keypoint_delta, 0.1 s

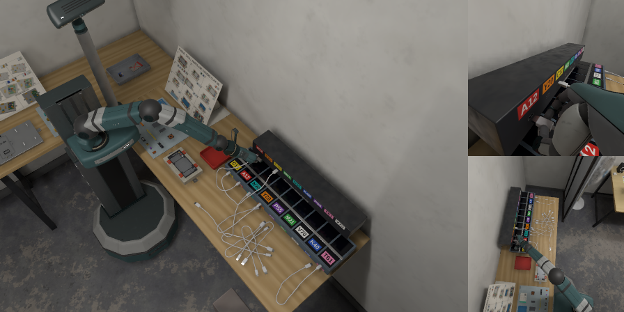R 63 1587 1097, 39 81 45, 75 1 -66, 5, tips 18 33 106, 18 60 108, 7 45 63. Base. Camera 1703, -2 82 57, 100 3 0

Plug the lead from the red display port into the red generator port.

R502499502504500498497500504t501508497i502492495m500500500 B500500500
